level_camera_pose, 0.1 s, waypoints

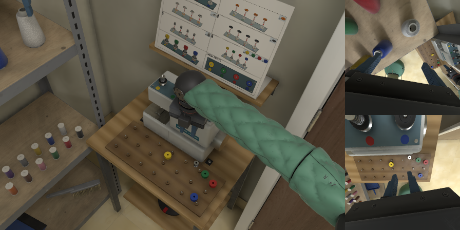R 65 798 581, 2 100 4, 90 0 -44, 27. L -413 454 696, 0 100 0, 100 0 7, 110. Camera 1715, 2 78 63, 100 -2 0
R516699395502600504590500456027 L397614424500600500600500507110

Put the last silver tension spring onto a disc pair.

R526731392503599516598500483027
